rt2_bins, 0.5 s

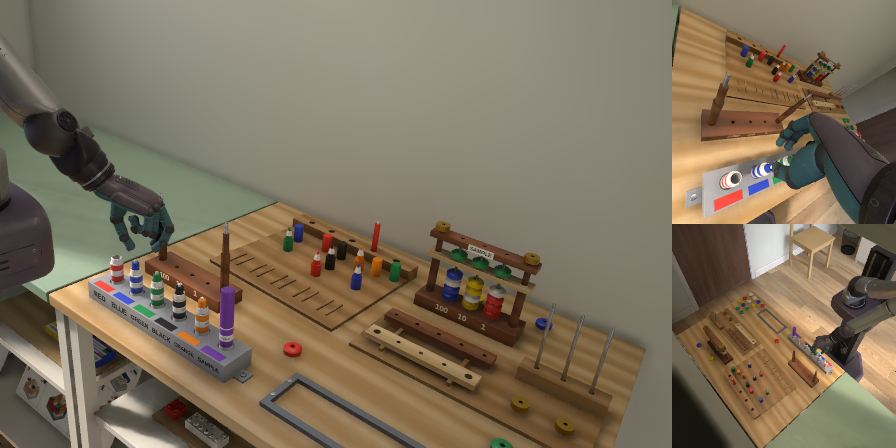R 366 63 132, 3 -3 -100, 79 -61 4, 25, tips 15 28 124, 24 66 125, 6 69 126, -10 41 61, -22 39 55. Base. Camera -161 -701 616, 75 51 -42, 60 -79 11

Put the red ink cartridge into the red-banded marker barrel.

0 212 94 156 130 130 128 188 128 128 129 128 128 128 128 128 128 128 128 131 128 128 131 128 128 128
